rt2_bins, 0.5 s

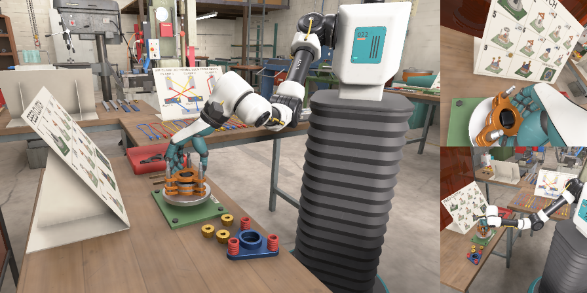R 575 -375 86, 4 1 -100, 24 -97 0, 51, tips 16 13 124, 21 81 126, 4 77 125, -12 72 121, -28 74 110. Base. Camera 1135 -44 373, -87 -38 -33, -40 92 1

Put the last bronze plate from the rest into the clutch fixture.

0 128 128 124 128 128 128 109 128 107 131 128 143 129 127 137 130 128 131 128 128 131 128 128 128 128
